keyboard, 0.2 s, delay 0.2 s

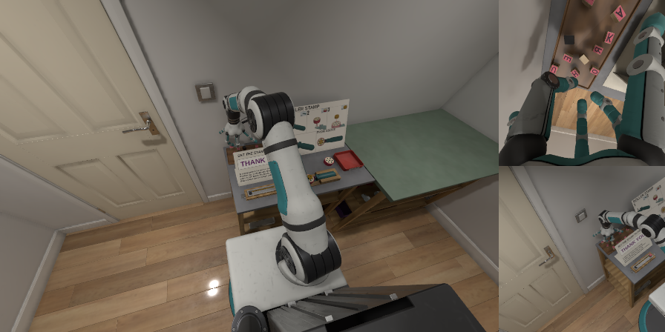R -76 685 687, 1 100 -1, -33 0 -94, 31, tips 0 -24 146, 109 -35 133, 14 19 146, -13 19 147, -112 -36 130. Base. Camera 818, 0 80 60, 100 0 0

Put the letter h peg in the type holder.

> a8 f22 w3 q5
